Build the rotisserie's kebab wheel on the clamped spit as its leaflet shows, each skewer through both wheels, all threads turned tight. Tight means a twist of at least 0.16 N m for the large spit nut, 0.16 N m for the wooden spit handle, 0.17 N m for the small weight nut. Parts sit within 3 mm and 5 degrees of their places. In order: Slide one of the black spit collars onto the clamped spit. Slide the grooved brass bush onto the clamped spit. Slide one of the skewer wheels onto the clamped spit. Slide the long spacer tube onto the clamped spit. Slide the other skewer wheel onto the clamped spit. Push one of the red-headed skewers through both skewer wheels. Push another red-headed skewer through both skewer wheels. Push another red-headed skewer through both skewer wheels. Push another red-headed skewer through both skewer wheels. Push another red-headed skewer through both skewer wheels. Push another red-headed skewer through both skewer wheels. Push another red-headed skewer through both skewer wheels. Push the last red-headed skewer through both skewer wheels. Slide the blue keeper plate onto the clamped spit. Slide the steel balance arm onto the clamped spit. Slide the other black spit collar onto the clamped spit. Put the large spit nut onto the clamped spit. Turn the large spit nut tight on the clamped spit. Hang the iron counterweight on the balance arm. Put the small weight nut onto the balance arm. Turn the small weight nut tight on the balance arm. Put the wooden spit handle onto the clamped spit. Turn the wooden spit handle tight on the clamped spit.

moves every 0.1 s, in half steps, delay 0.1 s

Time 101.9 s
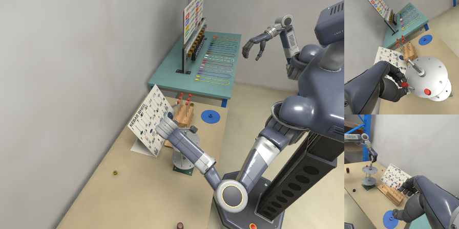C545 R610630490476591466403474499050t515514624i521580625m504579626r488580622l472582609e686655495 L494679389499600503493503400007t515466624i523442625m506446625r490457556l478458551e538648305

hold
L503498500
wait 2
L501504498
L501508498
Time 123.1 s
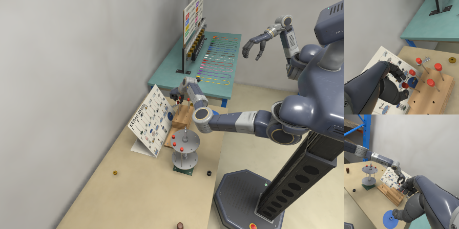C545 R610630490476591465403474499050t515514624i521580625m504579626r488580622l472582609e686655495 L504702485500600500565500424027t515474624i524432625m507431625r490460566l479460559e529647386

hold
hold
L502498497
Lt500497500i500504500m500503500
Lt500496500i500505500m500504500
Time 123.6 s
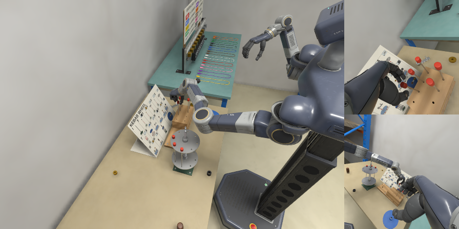C545 R610630490476591466403474499050t515514624i521580625m504579626r488580622l472582609e686656495 L504704485500600500565500424029t515475624i524431625m507431625r490460566l479460559e530648386

Li500505500m500504500
Lt500497500i500505500m500504500
Lt500497500i500505500m500504500
Lt500497500i500505500m500504500
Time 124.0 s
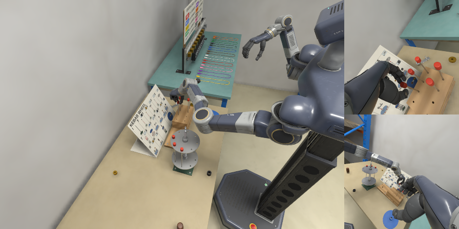C545 R610630490476591465403474499050t515514624i521580625m504579626r488580622l472582609e686656495 L504704485500600500565500424020t515471624i524437625m507436625r490460566l479460559e530648386

Lt500497500i500505500m500504500
Lt500497500i500505500m500504500
Lt500497500i500505500m500504500
Lt500501500i500506500m500505500
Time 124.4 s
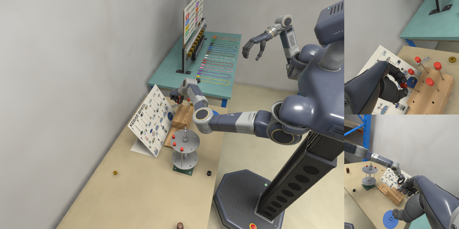C545 R610630490476591465403474499050t515514624i521580625m504579626r488580622l472582609e686656495 L504704485500600500565500424011t515468624i524443626m507441625r490460566l479460559e530648386

Lt500497499i499502499m500501499
Lt501490497i499503498m499502498r500500498l500500498
Lt502482494i498504497m499504497r500500497
Lt501486496l501500497
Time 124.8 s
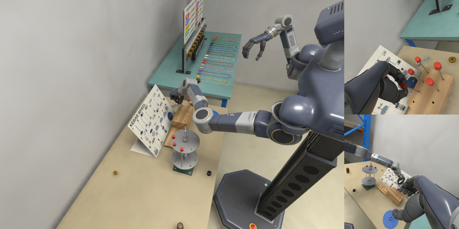C545 R610630490476591466403474499050t515514624i521580625m504579626r488580622l472582609e686656495 L504704485500600500565500424009t515468624i524445625m506442625r490460565l479460559e530648386

L500496497t501491497i499505498m500505498r500500497
L500482497t501492498r500500497l501499498
L501464496l500500498
L501440496r500500497l500500498
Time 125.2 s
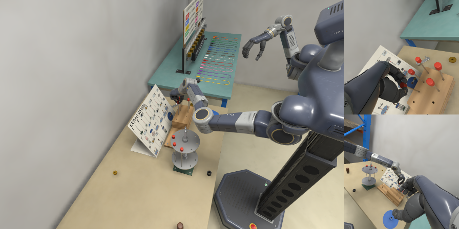C545 R610630490476591465403474499050t515514624i521580625m504579626r488580622l472582609e686656495 L504703485500600500565500424008t515466624i524445625m506442625r490460562l479460556e530647386

L501418496
L503404492t500490497r500499497l500499498e486456499
L508400483500502500500l500499498e482452491
L519410454500506500500t501489497i498506498r500499498l500499498e473464460
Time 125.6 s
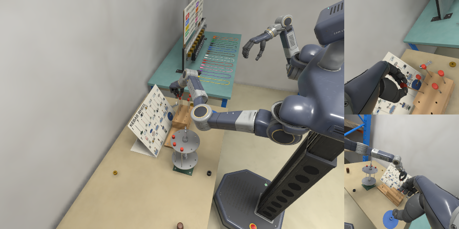C545 R610630490476591465403474499050t515514624i521580625m504579626r488580622l472582609e686656495 L504686484500600500565500424008t515466624i524445625m506442625r490460559l479460553e527641385

L528424423500512500500t501488497m500506498r500499498
L535436402498514499500t501487496m500507497l500499499
L538442395498516499500t501486496i498507498r500499499
L539444393500516497500i499507497r500498499e481496411
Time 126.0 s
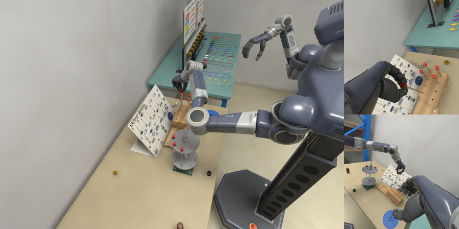C545 R610630490476591465403474499050t515514624i521580625m504579626r488580622l472582609e686656495 L509669470499600500559501419007t515466624i524445625m506442625r490458556l478459551e520636371

L541446394500516497500e487492413
L541446394498516499500e493492415
L541446394498516499500e500492420
L539446393498516499500e504492418
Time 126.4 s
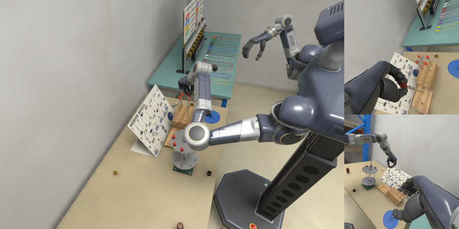C545 R610630490476591465403474499050t515514624i521580625m504579626r488580622l472582609e686656495 L518657447499600501549501413007t515466624i524446625m506442625r490457555l478458551e517635351

L536446391498516499500
L529450387498518499500
L520456385498518499500
L502468382500518497500
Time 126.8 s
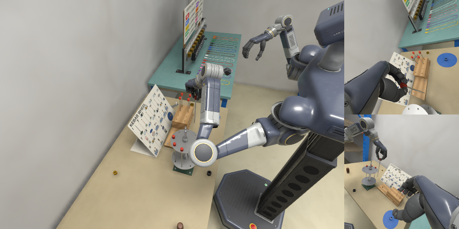C545 R610630490476591465403474499050t515514624i521580625m504579626r488580622l472582609e686656495 L525645423499600501538501407007t515466624i524446625m506442625r490457555l478458551e519634333

L485478384500518497500e543526414
L474488392498516499500
L466496404498512499500
L469498424500510497500
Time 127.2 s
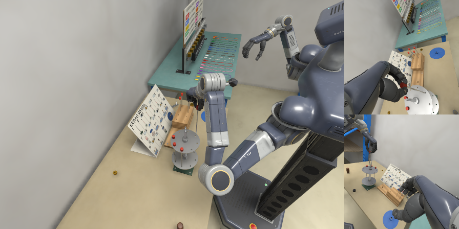C545 R610630490476591466403474499050t515514624i521580625m504579626r488580622l472582609e686656495 L523640399499600500526501403007t515466624i524446625m506442625r490457555l478458551e528639314

L477498443500508497500e526512467
L482500458498506499500e523496465
L488500467499504502500e521486468
L493498479e513490480
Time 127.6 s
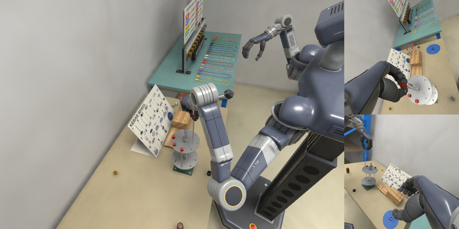C545 R610630490476591466403474499050t515514624i521580625m504579626r488580622l472582609e686656495 L517640385500600500520500402007t515466624i524446625m506442625r490457555l478458551e535642306

L499498492500502500500
hold
hold
hold
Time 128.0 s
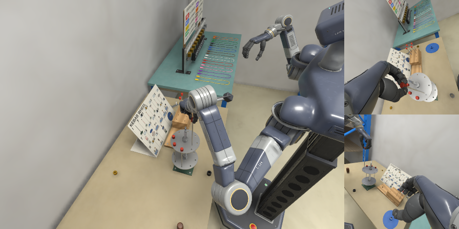C545 R610630490476591466403474499050t515514624i521580625m504579626r488580622l472582609e686656495 L516640383500600500518500402007t515466624i524446625m506442625r490457555l478458551e536641304

hold
L502502497
L504506495
L504508495
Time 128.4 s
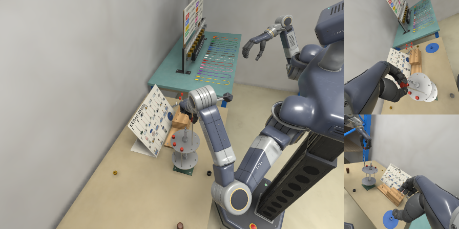C545 R610630490476591466403474499050t515514624i521580625m504579626r488580622l472582609e686656495 L516641383500600500518500402007t515466624i524446625m506442625r490457555l478458551e537642303

L502508497
L504510495500500503500
L504510495
L504510495
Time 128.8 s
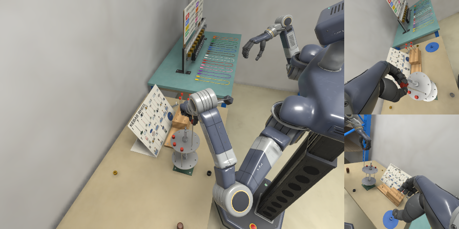C545 R610630490476591466403474499050t515514624i521580625m504579626r488580622l472582609e686656495 L516643382499600500518500402007t515466624i524446625m506442625r490457555l478458551e538644303

L504510495
L502510497
L501510498t502486495i498505498m499508496
L503510500
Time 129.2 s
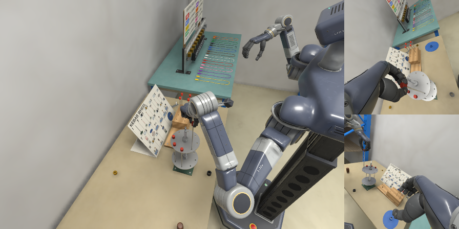C545 R610630490476591466403474499050t515514624i521580625m504579626r488580622l472582609e686656495 L516646382499600500518500402007t515466624i524446625m506442625r490457555l478458551e539646303

L504510498
L502510497
L501510498
L501510498
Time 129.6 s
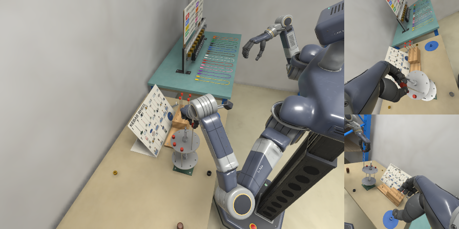C545 R610630490476591466403474499050t515514624i521580625m504579626r488580622l472582609e686656495 L517648382499600500518500402007t516465624i524445625m506442625r490457555l478458551e540648302

L501508498
L501504498
Lt500487495
hold
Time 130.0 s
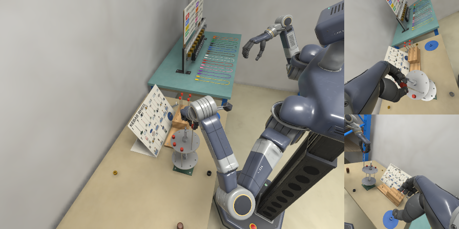C545 R610630490476591466403474499050t515514624i521580625m504579626r488580622l472582609e686656495 L517650382499600500518500402007t516465624i524445625m506442625r490457555l478458551e541650303

hold
L501518498
L501538498e519526495
L501556498e529538495
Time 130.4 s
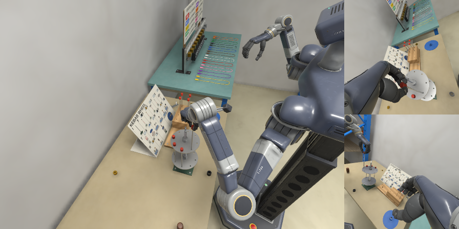C545 R610630490476591466403474499050t515514624i521580625m504579626r488580622l472582609e686656495 L517653382499600500518501402007t516465623i524445625m506442625r490457555l478458551e542651303

L501566498e534546499
L502570497
L504570498
L503566500
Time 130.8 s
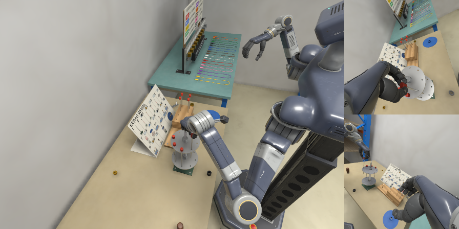C545 R610630490476591466403474499050t515514624i521580625m504579626r488580622l472582609e686656495 L517669381499600500518500402007t516465623i524445625m506442625r490457555l478458551e552664303

L501558498
L501544498t499487496
L501530498
L501514498
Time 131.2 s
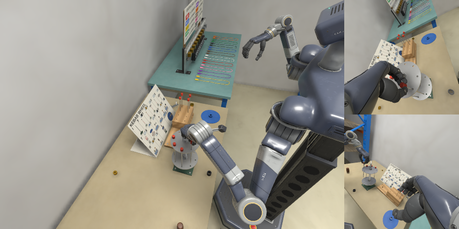C545 R610630490476591466403474499050t515514624i521580625m504579626r488580622l472582609e686655495 L517679382499600500518501402007t515465624i524445625m506442625r490457555l478458551e557670304

L501504498
hold
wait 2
L501504498
L501508498
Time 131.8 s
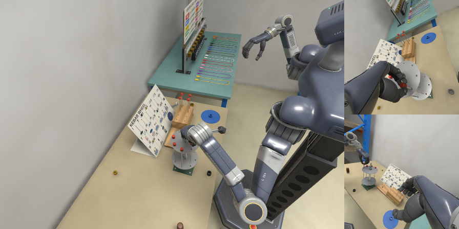C545 R610630490476591466403474499050t515514624i521580625m504579626r488580622l472582609e686656495 L516681382499600500518500402007t515465624i524445625m506442625r490457555l478458551e558671304

L501510498501500498500
L501510498
L501510498501500498500e508502496
L501510498
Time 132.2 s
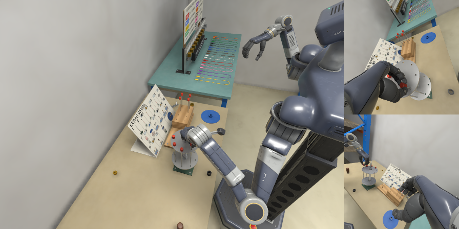C545 R610630490476591466403474499050t515514624i521580625m504579626r488580622l472582609e686656495 L516683382500600501518501402007t515465624i524445625m506442625r490457555l478458551e560672305

L500510497
L502510497
L502510497
L501510498
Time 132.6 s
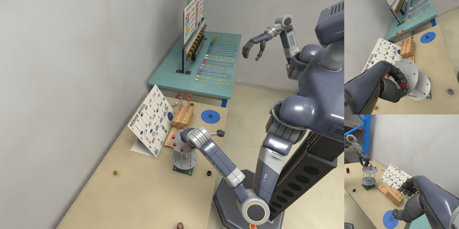C545 R610630490476591466403474499050t515514624i521580625m504579626r488580622l472582609e686656495 L517686381500600501518501402007t515465624i524445625m506442625r490457555l478458551e561673305

L501510498
L501510498
L501510498
L501510498
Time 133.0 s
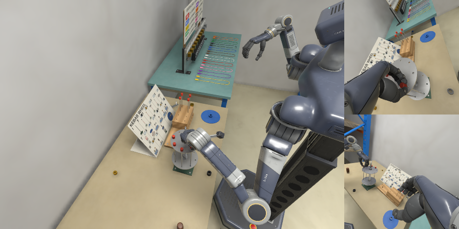C545 R610630490476591466403474499050t515514624i521580625m504579626r488580622l472582609e686656495 L516688381500600501518501402007t515465624i524445625m506442625r490457555l478458551e563674305

L501510498
L501510498
L501510498
L503510500
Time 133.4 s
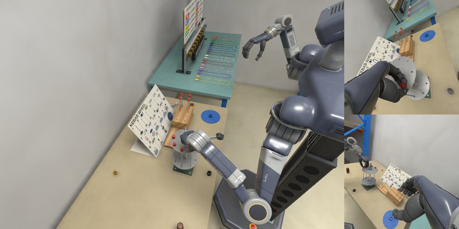C545 R610630490476591466403474499050t515514624i521580625m504579626r488580622l472582609e686655495 L516691381500600501518501402007t515465624i524445625m506442625r490457555l478458551e565676306

hold
hold
hold
Lt499493498i499503499m500504498
L500498497t499500500i500501500m500501500
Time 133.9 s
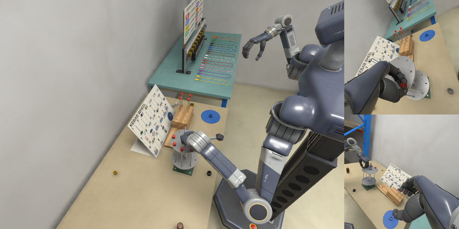C545 R610630490476591466403474499050t515514624i521580625m504579626r488580622l472582609e686655495 L517692382500600501518501402007t515466624i524445625m506442625r490457555l478458551e565676306

L501496498t500501500i500498500m500499500
L501492498t500502500i500497500m500497500
L501472498t501503500i500496500m500496500
L503448500t501508500i500489500m500492500r500501502l500501501
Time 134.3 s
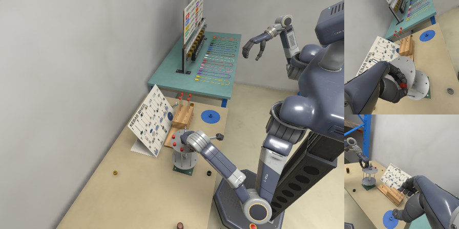C545 R610630490476591466403474499050t515514624i521580625m504579626r488580622l472582609e686656495 L516690381500600501518501402012t514468624i524443625m506439625r490457555l478458551e564675306

L505422509500498500500t501508500i500488500m500491500r500504504l500500503e448458489
L511408524500496500500t500506500r500501505l500501503e431446494
L525428558500490500500r500501503l501502506e425454514
L538460594500486500500m501499500r499499505e423470539
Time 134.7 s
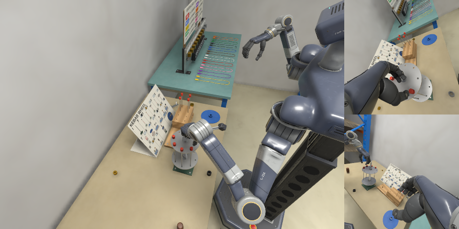C545 R610630490476591466403474499050t515514624i521580625m504579626r488580622l472582609e686656495 L517675384500600501520501402030t515476624i524431625m506431625r490459559l478459553e554667304

L544492612500484500500l500500503e429482561
L544512615500484500500l500500502e436492574
L541522615502484501500r500500502e441496586
L537524617503482500500e446494600
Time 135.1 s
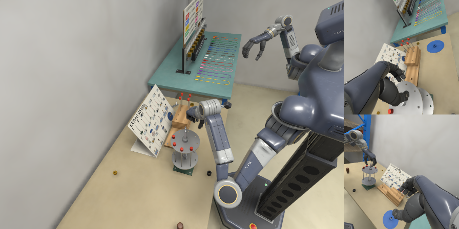C545 R610630490476591466403474499050t515514624i521580625m504579626r488580622l472582609e686655495 L526672407500600500531500405032t515477624i524430625m507430625r490459564l478460558e538662317

L529524618501482498500
L519524620500482500500r500501501
L508526621502482501500
L498526621502484501500e485484611
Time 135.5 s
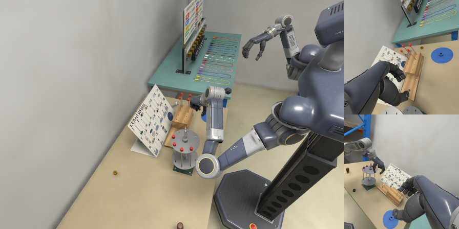C545 R610630490476591466403474499050t515514624i521580625m504579626r488580622l472582609e686655495 L532677433500600500543500410032t515477624i524430625m507430625r490459565l478461559e527660341

L485524618502484501500e494478607
L476524617502482501500e503478605
L470524617502482501500e512478604
L467524615502484501500e519474602
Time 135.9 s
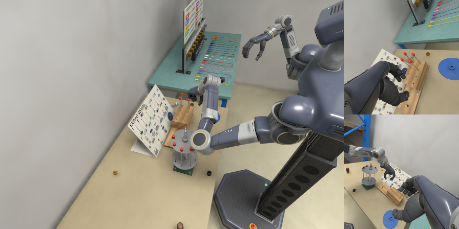C545 R610630490476591466403474499050t515514624i521580625m504579626r488580622l472582609e686655495 L530682461500600500554500416032t515477624i524430625m507430625r490460566l478461559e526656365

L469522600502484501500
L472518583502486501500
L478514559500490503500
L486510537502494501500
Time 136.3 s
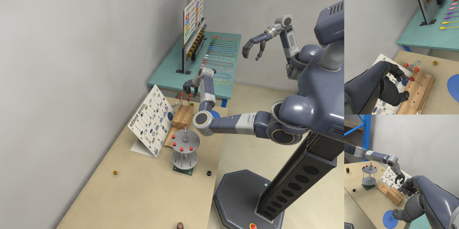C545 R610630490476591466403474499050t515514624i521580625m504579626r488580622l472582609e686656495 L524687486500600499564499423032t515477624i524430625m507430625r490460566l478461559e532649389

L490504515
hold
hold
hold
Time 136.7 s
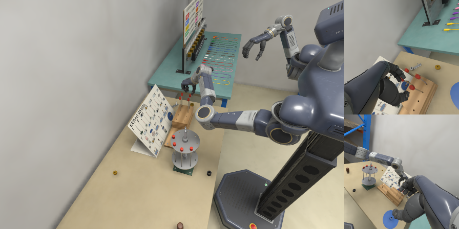C545 R610630490476591466403474499050t515514624i521580625m504579626r488580622l472582609e686655495 L522688490500600500565500424032t515477624i524430625m507430625r490460566l478461559e534649391

hold
hold
L500500497
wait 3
L497520498t500498500m500501500
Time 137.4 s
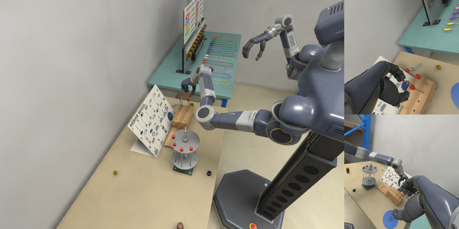C545 R610630490476591465403474499050t515514624i521580625m504579626r488580622l472582609e686656495 L522688490500600500565500424032t515477624i524430625m507430625r490460566l478461559e533649391

L496542499t501493499i500503500m500503500r500500499l501500499
L497554500t500498500i500501500m500501500r501500500l501500500
L497554500t500493498i500504499m500503499r500500499l501500499
L498544499t499503500i500499500m500499500r500500501l500500501e508510503
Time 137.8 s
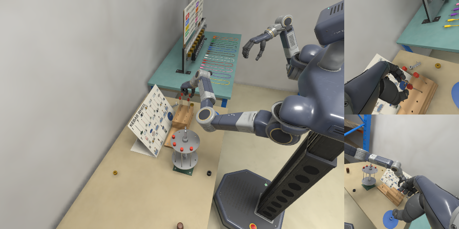C545 R610630490476591466403474499050t515514624i521580625m504579626r488580622l472582609e686656495 L521696490500600500565500424026t516473624i524432625m507432625r490460565l479461559e535652391

L501530498500500500500t500503501
L501516496i500498501m500499501
hold
hold
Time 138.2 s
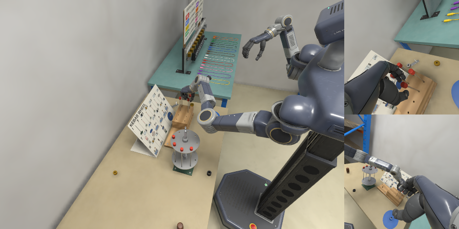C545 R610630490476591466403474499050t515514624i521580625m504579626r488580622l472582609e686656495 L521704490500600500565500424029t515475624i524431625m507431625r490460566l479461560e536654390

hold
hold
hold
L501496498
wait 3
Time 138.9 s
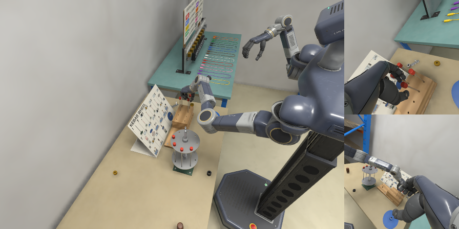C545 R610630490476591465403474499050t515514624i521580625m504579626r488580622l472582609e686655495 L521704490500600500565500424029t515475625i524431626m507431625r490460566l479461560e536654390

Lt500494500i500506500m500505500
hold
Lt500494500i500506500m500505500
Lt500495500i500506500m500505500
Lt500496500i500506500m500505500
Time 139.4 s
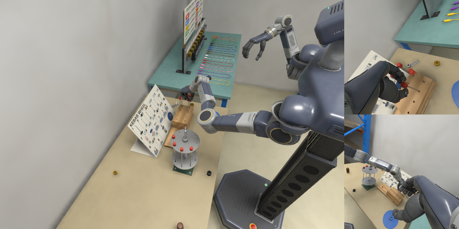C545 R610630490476591466403474499050t515514624i521580625m504579626r488580622l472582609e686655495 L521704490500600500565500424017t515469625i524437626m507437625r490460566l479461560e536654390

Lt500495500i500506500m500506500
Lt500497500m500506500
Lt500498499m500501499
Lt500492497i499504498m499502498r500500499l500500499
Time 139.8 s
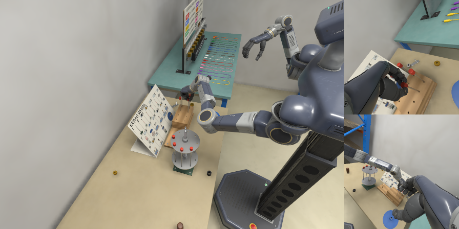C545 R610630490476591466403474499050t515514624i521580625m504579626r488580622l472582609e686655495 L521704490500600500565500424010t515467625i524442626m507442626r490460566l479461560e536654390

Lt501485495i498507497m499505497r500500497l500500497
Lt502482494i498508497m499507497l501500497
Lr500500497
L501490496t502484495i498509497r500500497l501499498
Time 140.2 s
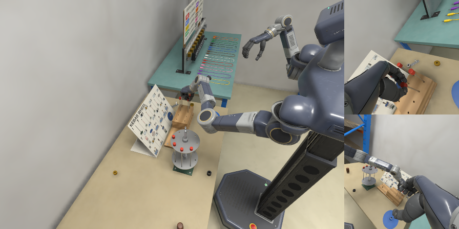C545 R610630490476591465403474499050t515514624i521580625m504579626r488580622l472582609e686655495 L521704490500600500565500424008t515465624i524443626m506442625r490460564l479461557e536654390

L502476497t502485495m500507497l501500498
L501458498r500500497l500500498
L500440497r500500497l500500498
L501424496
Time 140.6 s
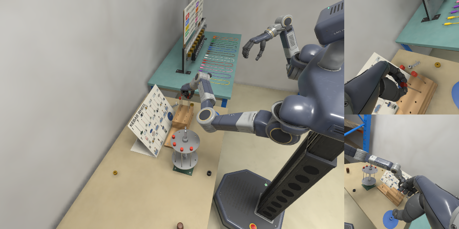C545 R610630490476591465403474499050t515514624i521580625m504579626r488580622l472582609e686655495 L521697490500600500565500424007t515465624i524443626m506442625r490460560l479460554e535653391

L501408496r500499497l500499498e486456512
L506408479e480458499
L515416456500504500500
L521432438500506500500r500499499l500499499
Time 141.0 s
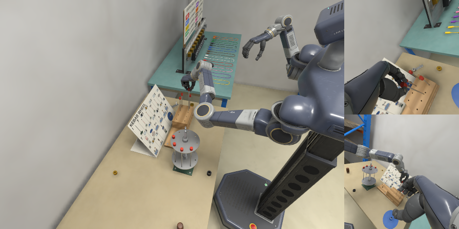C545 R610630490476591465403474499050t515514624i521580625m504579626r488580622l472582609e686656495 L522678488500600500565500424007t515465624i524443626m506442625r490459557l479459552e532645391

L524452432500508500500
L521470442498506499500
L515482458498504499500r499499499
L510488475
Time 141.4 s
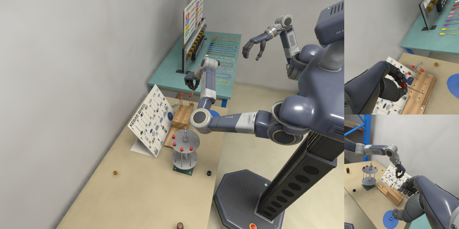C545 R610630490476591466403474499050t515514624i521580625m504579626r488580622l472582609e686656495 L527669475500600500561500421007t515465624i524443626m506442625r490458557l478458551e527645382

L504494488498502499500
hold
hold
L501500496
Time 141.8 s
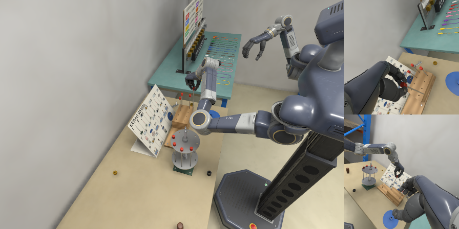C545 R610630490476591465403474499050t515514624i521580625m504579626r488580622l472582609e686656495 L527668473500600500560500420007t515465624i524443626m506442625r490458556l478458551e526645380

B501499503
B504498513
B508495528
B512493542
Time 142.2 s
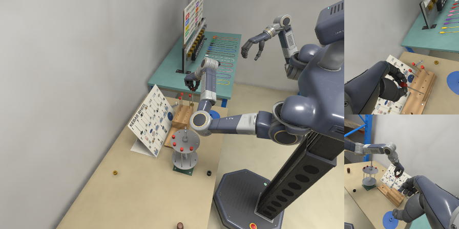C545 R605630490477591465404474495050t515514624i521580625m504579626r488580622l472582609e680656499 L523668470500600500564500423007t515465624i524443626m506442625r490458556l478458551e525645377

B515491553
B518489562
B519488568
B520488571
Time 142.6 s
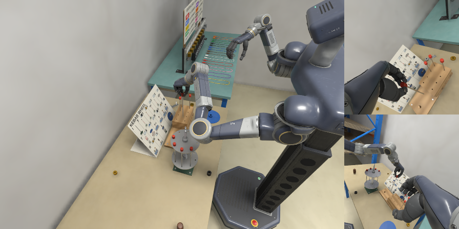C545 R585630491483591461405474480050t515514624i521580625m504579626r488580622l472582609e662656509 L507668458500600499575499434007t515465624i524443626m506442625r490458556l478458551e525645369

B521489571
B520489568
B518490562
B515491553
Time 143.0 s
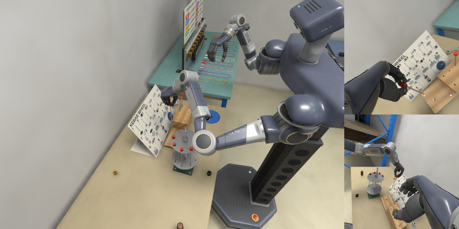C545 R558630486492591459412474460050t515514624i521580625m504579626r488580622l472582609e630655520 L489668437500600500587499451007t515465624i524443626m506442625r490458556l478458551e525645353

B511493542
B507495528
B504498514
hold
